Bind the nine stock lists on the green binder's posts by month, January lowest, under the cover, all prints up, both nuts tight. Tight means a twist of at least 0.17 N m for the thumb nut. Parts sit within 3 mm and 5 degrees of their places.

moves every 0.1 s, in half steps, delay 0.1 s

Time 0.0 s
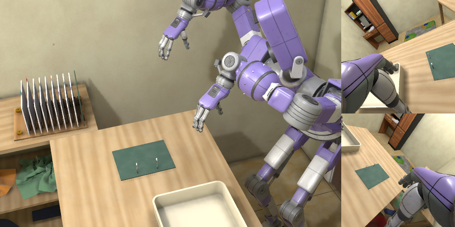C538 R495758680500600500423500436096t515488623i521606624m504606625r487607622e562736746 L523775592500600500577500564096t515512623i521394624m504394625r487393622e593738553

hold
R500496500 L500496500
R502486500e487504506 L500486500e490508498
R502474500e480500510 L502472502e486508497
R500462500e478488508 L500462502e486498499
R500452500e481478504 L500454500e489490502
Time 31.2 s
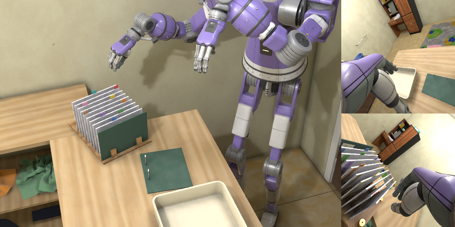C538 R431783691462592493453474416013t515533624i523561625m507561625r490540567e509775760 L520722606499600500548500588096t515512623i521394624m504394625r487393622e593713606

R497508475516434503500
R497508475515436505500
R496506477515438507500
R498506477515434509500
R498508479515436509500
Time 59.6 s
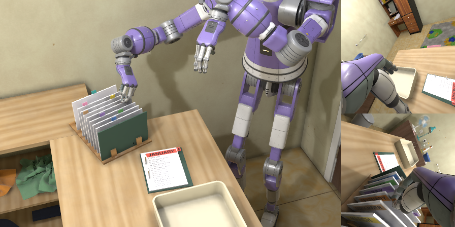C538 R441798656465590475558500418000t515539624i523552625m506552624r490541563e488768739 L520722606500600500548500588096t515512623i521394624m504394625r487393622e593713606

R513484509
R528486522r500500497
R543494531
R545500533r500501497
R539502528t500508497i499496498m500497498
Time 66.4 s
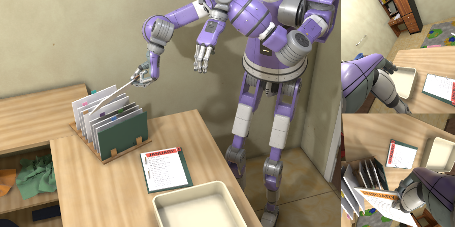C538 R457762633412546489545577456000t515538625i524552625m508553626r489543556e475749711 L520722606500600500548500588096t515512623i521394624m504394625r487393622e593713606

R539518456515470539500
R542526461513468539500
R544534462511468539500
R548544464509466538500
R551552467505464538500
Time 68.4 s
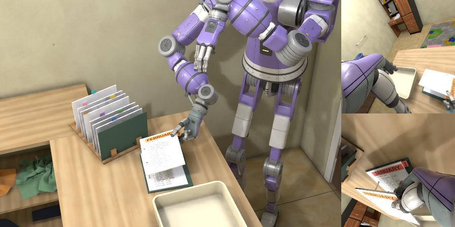C538 R491815615429494430509598482000t516538625i524552625m508552626r489543556e490772710 L520722606500600500548500588096t515512623i521394624m504394625r487393622e593713606

R500502500500498500500
R500514500504496501500
R500526502506496501500
R500526502504496501500
R500522500
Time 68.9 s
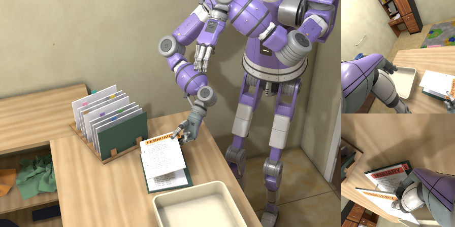C538 R491819615430496428509599486000t516538625i524552625m508552626r489543556e490773711 L520722606500600500548500588096t515512623i521394624m504394625r487393622e593713606

R500520500
R502522500
R500528500
R500532500
R500524500502500500500
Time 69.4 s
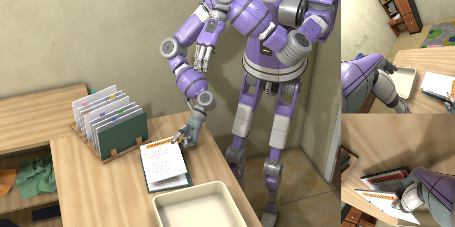C538 R491826615431496428509599486000t515538625i524551625m508552626r489543556e492775710 L520722606500600500548500588096t515512623i521394624m504394625r487393622e593713606

hold
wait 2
R498500500t502512496i499496499m499494498
Rt500500501i500499500m500499500
Rt500499500i500501500m500501500
Rt500499500i500502500m500502500
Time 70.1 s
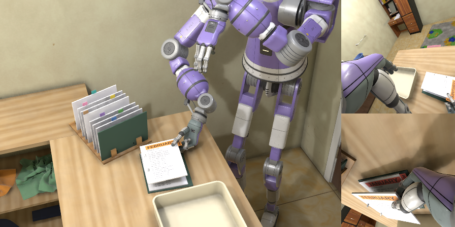C538 R491827615431496428509599487002t514535625i524551625m508553626r489543556e493775710 L520722606499600500548500588096t515512623i521394624m504394625r487393622e593713606

Rt501500499i500504500m500502499
Rt501498499i500504500m500502499
Rt501496499i500507500m500506499r500499504
Rt500497500m499506499r500499505
Rt500499500m498505499r501499505
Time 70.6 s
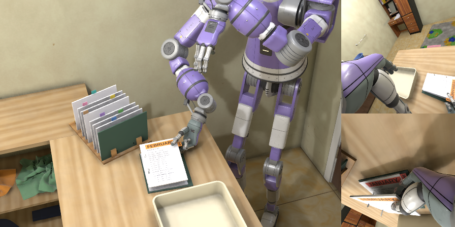C538 R490827615431496428508599487011t515533624i524557625m508560625r489542558e493775710 L520722606500600500548500588096t515512623i521394624m504394625r487393622e593713606

Rt500501500r501499505
R502502500505500497500m498502500r501499505
R502502500516498491500m499501500r500499504
R502502500528498483500m499501501
R502502502539498477500
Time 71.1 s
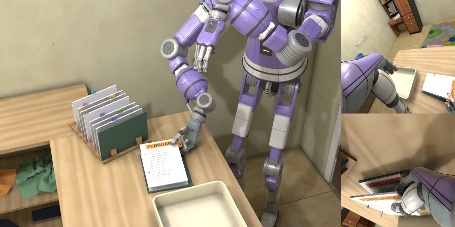C538 R491827615431505427513599494013t515533624i524560625m506562624r490541565e491773708 L520722606500600500548500588096t515512623i521394624m504394625r487393622e593713606

R500502502544498474500m500500501
R500500500544498472500
R500500498542498473500m500498500
R500502498537498477500
R507502505530498481500m501498499
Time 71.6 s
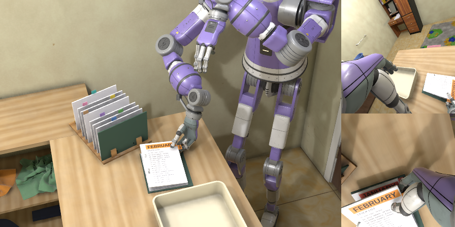C538 R491830616439546436534589531013t515533624i524560625m505562626r490540566e487766700 L520722606500600500548500588096t515512623i521394624m504394625r487393622e593713606

R517500516519498487500e496488487
R527500528i500501500e495494505
R535500539
R535494549
R526484556
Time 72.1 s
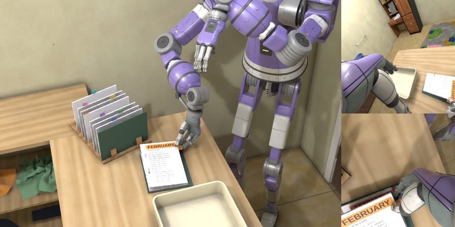C538 R498830623443558441540582542013t515533624i524561625m506561625r490540566e486765702 L520722606500600500548500588096t515512623i521394624m504394625r487393622e593713606

R514472568
R508462585
R500454594502506500500
R492452594502514500500
R482448592501522496500
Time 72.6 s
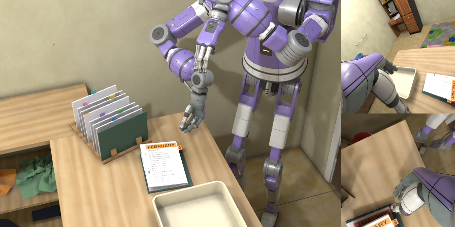C538 R500821643442558443541582541013t515533624i524561625m506561625r490540566e479758718 L520722606499600500548500588096t515512623i521394624m504394625r487393622e593713606

R473446589500532492500
R460444580501542486500
R452444572500550478500
R443444564498554469500
R439450554494554466500
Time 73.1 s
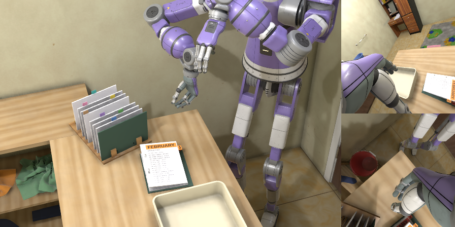C538 R490806666434567465563574522013t515533624i524561625m506561625r490540566e473739739 L520722606499600500548500588096t515512623i521394624m504394625r487393622e593713606

R435454543490552466500
R432456534486552465500
R428460527482554466500
R425464520478554467500
R424468514475550471500
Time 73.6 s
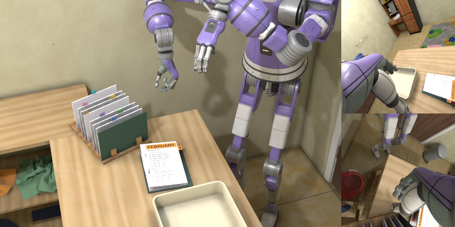C538 R473796677446583486584550478013t515533624i524561625m506561625r490540566e477717756 L520722606499600500548500588096t515512623i521394624m504394625r487393622e593713606

R419468507473550472500
R415472498468550474500
R406476490466552475500
R404482482467546480500
R404488470470538484500
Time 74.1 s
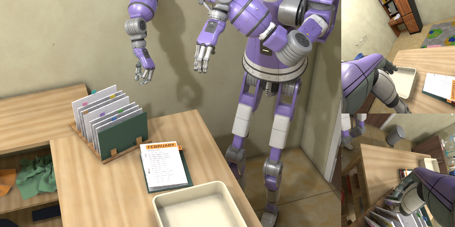C538 R451788676461591483571518432013t515533624i524561625m506561625r490540566e479713760 L520722606499600500548500588096t515512623i521394624m504394625r487393622e593713606

R410494460476528489500
R425502457483516495500
R441506458490506498500
R456510461
R471508472
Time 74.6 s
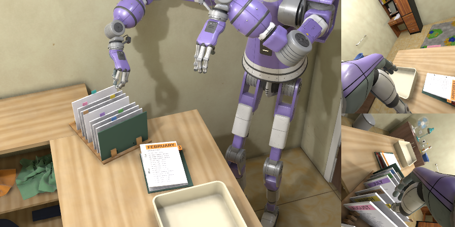C538 R431788666465590475558500419013t515533624i524561625m506561625r490540566e474724750 L520722606499600500548500588096t515512623i521394624m504394625r487393622e593713606

hold
R498502498500502500500
hold
hold
R500500500
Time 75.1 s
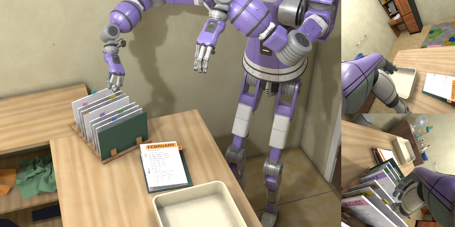C538 R428789663465590475558500418013t515533624i524561625m506561625r490540566e474726748 L520722606500600500548500588096t515512623i521394624m504394625r487393622e593713606

hold
Re502508502
hold
Re504516503
Re504520503
Re504524503
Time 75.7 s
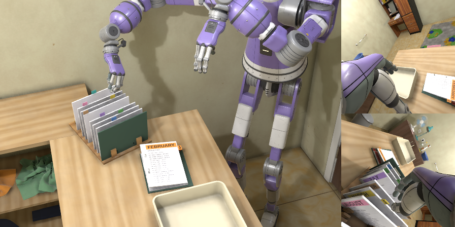C538 R428788663465590475558500418013t515533624i524561625m506561625r490540566e474729748 L520721606499600500548500588096t515512623i521394624m504394625r487393622e593713607

Re506528503
Re506532501
Re508540500
Re511552496
Re514558492
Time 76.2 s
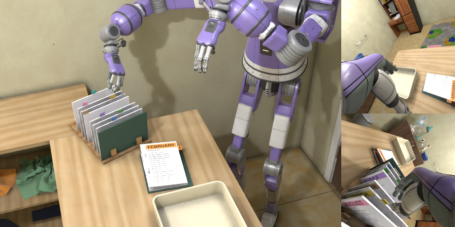C538 R428789663465590475558500418013t515533624i524561625m506561625r490540566e476739748 L520722606500600500548500588096t515512623i521394624m504394625r487393622e593713606

R500500500500500502500e515562487
Re518566481
Re520568471
Re519566463
R498498498e519562455
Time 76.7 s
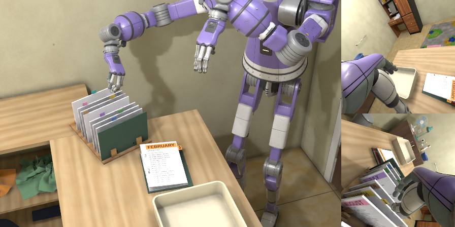C538 R428789663464590474558500418013t515533624i524561625m506561625r490540566e481756742 L520722606500600500548500588096t515512623i521394624m504394625r487393622e593713607

Re520558449
Re516542456
R500500500
hold
hold
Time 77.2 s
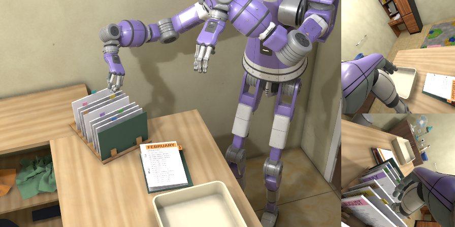C538 R428789663464590475558500418013t515533624i524561625m506561625r490540566e485765735 L520722606499600500548500588096t515512623i521394624m504394625r487393622e593713606

hold
R503482494500510498500
R504462489503520496500
R508444479503536494500
R512434468504548491500
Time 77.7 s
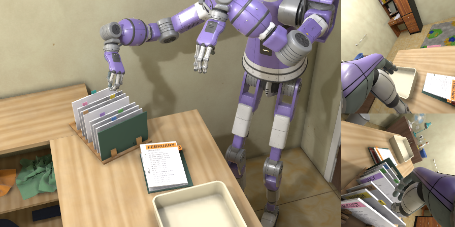C538 R429784662463591480549500413013t515533624i524561625m506561625r490540566e484763735 L520722606500600500548500588096t515512623i521394624m504394625r487393622e593713606

R518440457502556488500e493498474
R524454448502562488500
R531474443500564488500
R534484441498566487500
R534500441496566487500
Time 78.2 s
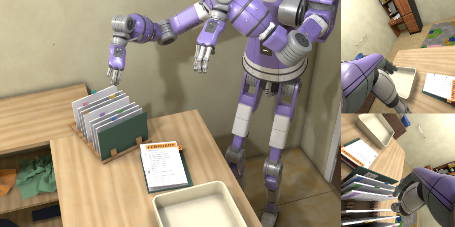C538 R435772650468595501497500400013t515533624i524561625m506561625r490540566e482764725 L520722606500600500548500588096t515512623i521394624m504394625r487393622e593713606

R536510440496568487500
R538520440496566489500
R540526438494566489500
R539534442492566490500
R539542444491566492500
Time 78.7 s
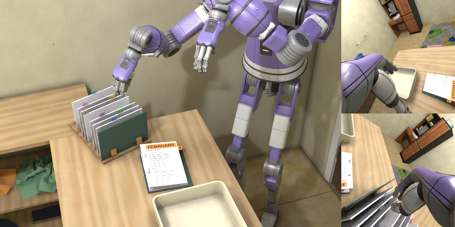C538 R446776635483598513440500420013t515533624i524561625m506561625r490540566e489769706 L520722606500600500548500588096t515512623i521394624m504394625r487393622e593713606

R539552446491566492500
R541558447491566494500
R543566447489566496500
R542572451489566496500
R541580455488566498500
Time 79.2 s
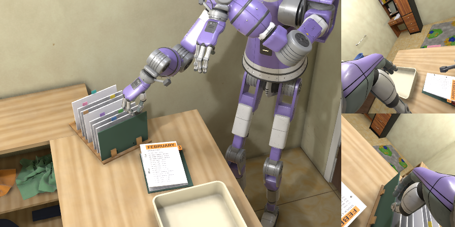C538 R457791621497599510405500468013t515533624i524561625m506561625r490540566e503775688 L520722606500600500548500588096t515512623i521394624m504394625r487393622e593713606

R540586459490564500500
R537584466490558500500
R529576475491552502500
R519566483493542503500
R512558490496534501500
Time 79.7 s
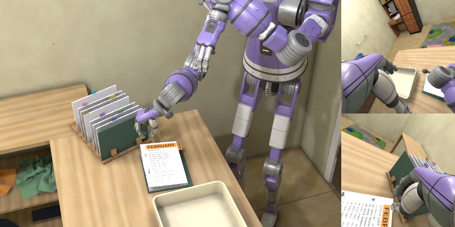C538 R467813611500600502402500521013t515533624i524561625m506561625r490540566e517776675 L520722606500600500548500588096t515512623i521394624m504394625r487393622e593713606

R507552495498522500500
R504544499498510500500
R502532500
R500524500
R500518500500500500500
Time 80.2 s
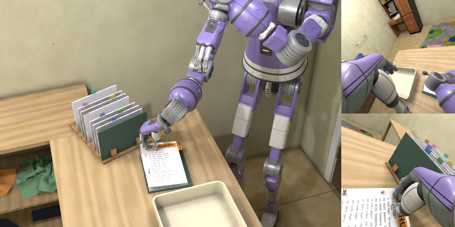C538 R468824610500600500406500534013t515533624i524561625m506560625r490540566e519775673 L520722606500600500548500588096t515512623i521394624m504394625r487393622e593713606

R500516500
R500516500
R500516500
R500516500
R500514500
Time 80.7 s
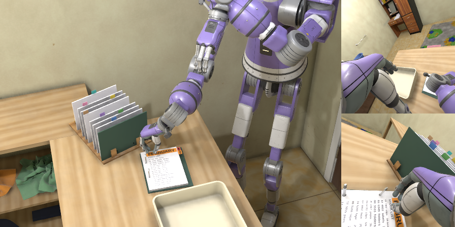C538 R468828610500600500406500535013t515533624i524561625m506560625r490540566e520775672 L520722606500600500548500588096t515512623i521394624m504394625r487393622e593713606

R500508500
hold
hold
R500480500
R500456500
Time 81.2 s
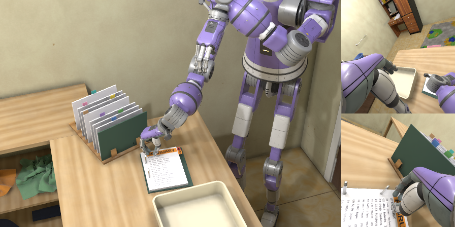C538 R468830611500600500406500534013t515533624i524561625m506560625r490540566e520775672 L520722606500600500548500588096t515512623i521394624m504394625r487393622e593713606

R498442500500498500500
R498442502500494500500
R493444505500484500500
R488446510502472500500
R480436519502456500500
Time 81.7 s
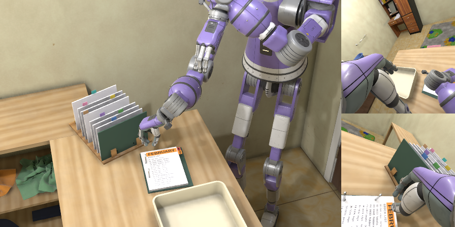C538 R467815611500600500404500527013t515533624i524561625m506560625r490540566e517776676 L520722606499600500548500588096t515512623i521394624m504394625r487393622e593713606

R472424527500446500500e454516560
R467422536500438500500
R461426544504436501500
R458432547506434501500
R458438547508434501500
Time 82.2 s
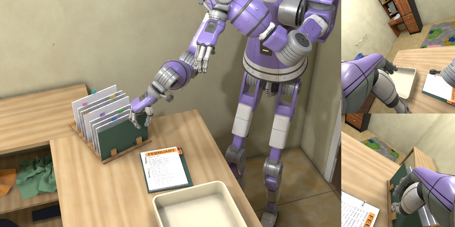C538 R459796620499600501403499475013t515533624i524561625m506560625r490540566e504778692 L520722606499600500548500588096t515512623i521394624m504394625r487393622e593713606

R458446551509434504500
R458452551509436506500
R459460553509438508500
R461462554509436508500
R463470554508436510500
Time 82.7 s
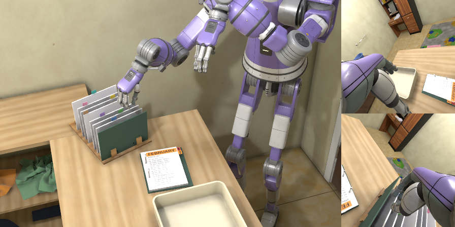C538 R448783633491599507434499425013t515533624i524561625m506560625r490540566e490772710 L520722606499600500548500588096t515512623i521394624m504394625r487393622e593713606

R461474556508436512500
R463482556506438513500
R465488556503436515500
R467496557503436515500
R467504555501438516500
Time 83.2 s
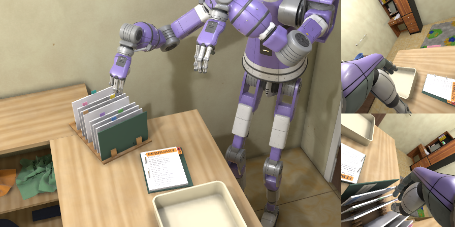C538 R437777648475597503487499401013t515533624i524561625m506560625r490540566e483765727 L520722606499600500548500588096t515512623i521394624m504394625r487393622e593713606

R470514553499438516500
R474524552499438516500
R477534547497440516500
R482544539495446513500
R488544528496456511500
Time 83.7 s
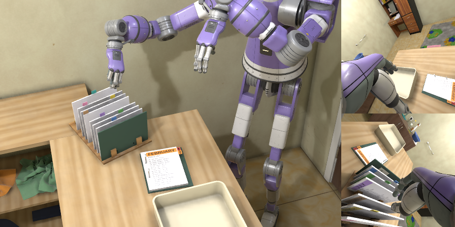C538 R430783661465592483542499409013t515533624i524561625m506560625r490540566e483762737 L520722606499600500548500588096t515512623i521394624m504394625r487393622e593713606

R493534515497470507500
R497518506499484504500
R500506502500494502500
hold
hold
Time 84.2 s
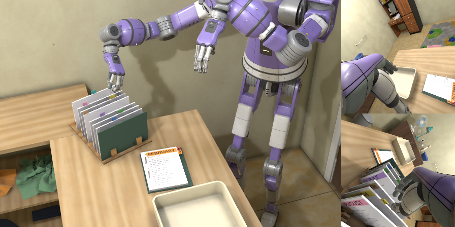C538 R428789663465590474558500419013t515533624i524561625m506560625r490540566e483762737 L520722606499600500548500588096t515512623i521394624m504394625r487393622e593713606

R500520500
R500540500
R500546500
R500540500
R500524500
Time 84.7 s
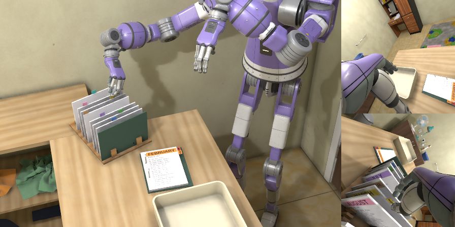C538 R428796663465590474558500419013t515533624i524561625m506560625r490540566e485765736 L520722606500600500548500588096t515512623i521394624m504394625r487393622e593713606

R502510500
hold
Rt500502500i500498500m500498500
Rt500504500i500496500m500496500
Rt500504500i500496500m500496500
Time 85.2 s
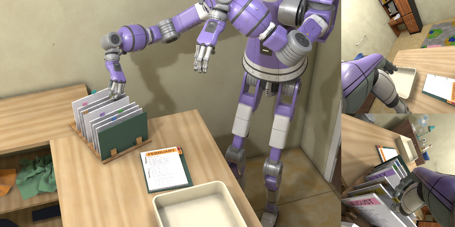C538 R428798663465590475558500419011t515534624i524560625m506560625r490540566e486766736 L520722606500600500548500588096t515512623i521394624m504394625r487393622e593713606

Rt500504500i500495500m500496500
Rt500504500i500495500m500496500
Rt500504500i500495500m500496500
Rt500504500i500495500m500495500
Rt500502499i499498499m500500499
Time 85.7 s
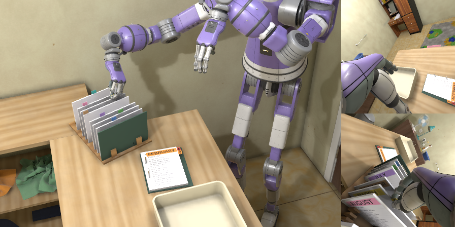C538 R428798663465590475558500419000t515539625i524554626m506553625r490540566e486766736 L520722606500600500548500588096t515512623i521394624m504394625r487393622e593713606

Rt500507497i499497498m500498498r500500499
Rt501512495i498496497m499497497r500500497
R500498500t501512495i499495498m499496498
R505490505t501511496r500500497
R514484511m500495498r500500497
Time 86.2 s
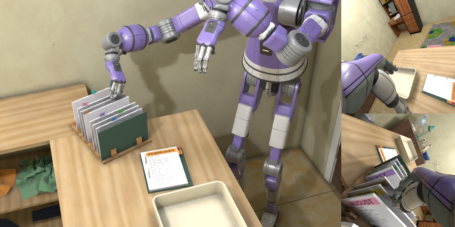C538 R429798663465590475558500419000t516541624i523553625m506553624r490540563e486766737 L520722606500600500548500588096t515512623i521394624m504394625r487393622e593713606

R532488522
R547494533r500500497e531520541
R547502533
R538506528t500508497i499496498m499497498
R522508514t500503499i500499499m500499499r500500501
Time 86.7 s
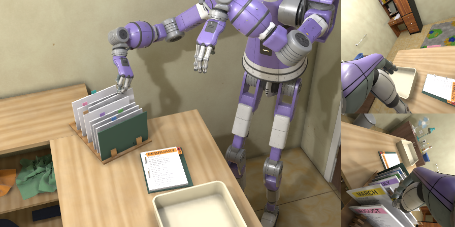C538 R438796670464590474558500419000t516540624i524553625m506553625r490541559e493770746 L520722606499600500548500588096t515512623i521394624m504394625r487393622e593713606

R509508506t500499500i500501500m500501500
Rt500499500i500502500m500501500
R500500500t500498500i500502500m500502500
R498494500t500498500i500503500m500502500
R500488500t500494500i500507500m500506500r500500501
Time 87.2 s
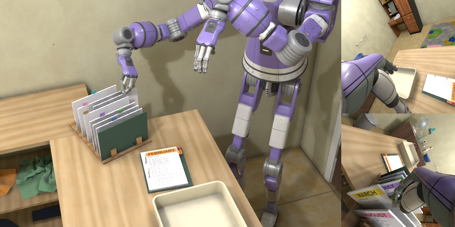C538 R440797672465590475558500419002t516538624i524555625m506555625r490541560e494770747 L520722606500600500548500588096t515512623i521394624m504394625r487393622e593713606

R504480503500500502500t500492500i500508500m500509500r500500503
R509476506497500504500r500500505
R520484512495500507500i500504501m500504501
R528494515494500509500r500500503
R520500512497500507500m500501501
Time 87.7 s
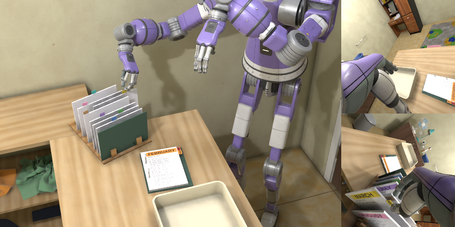C538 R443793673461588472558500419019t515530624i524564625m506564625r490540565e497772751 L520722606500600500548500588096t515512623i521394624m504394625r487393622e593713606

Rt500499501
R500502500
hold
hold
hold
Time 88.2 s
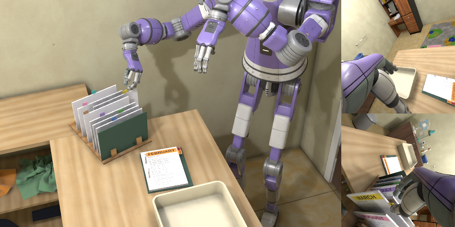C538 R444793674459587471558500419020t515529625i524564626m506564626r490540566e498772752 L520722606500600500548500588096t515512623i521394624m504394625r487393622e593713606

R498514500t500504499i500498499m500498499
R496528499500498500500t500511497i499495498m500495498r500500499
R498538500t500504499i500498499m500498499r500500501
R498542500t501509497i499496499m500496498r500500499
R500544500t501513495i499493498m499494497r500500497
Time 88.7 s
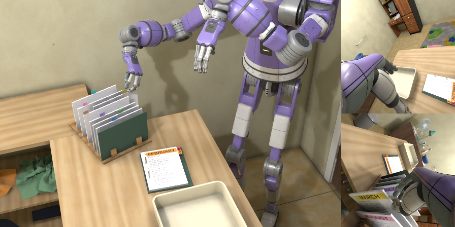C538 R444799674459587471559500419010t515536623i523561624m506561624r490540566e500774751 L520722606500600500548500588096t515512623i521394624m504394625r487393622e593713606

R500538500t502516494i499492498m499492497r500500497
R500522500r500500497
R500512500t502507498i500496499m500496499r500500497
Rt502506498
Rt502510496i499494498m500495498r500500497
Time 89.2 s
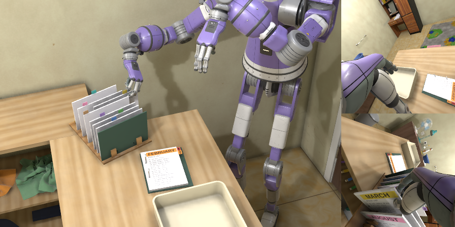C538 R444805674459586471559500419000t515542621i523557624m506558623r490541561e501775751 L521722606499600500548500588096t515512623i521394624m504394625r487393622e593713606

Rt502511496r500501497
Rt502512495i499493498m500494498
Rr500501498
Rr500501498
R500504500t503513495
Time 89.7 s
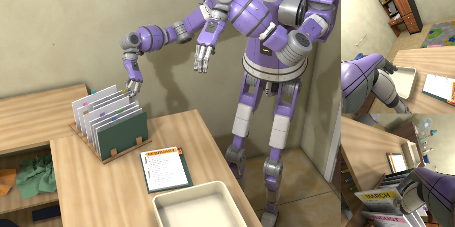C538 R444805674459586471559500419000t515542621i523557624m506557623r490542557e501775751 L521722606499600500548500588096t515512623i521394624m504394625r487393622e593713606

hold
hold
Ri499492497m500494498r500501500
R500492500
R500470500
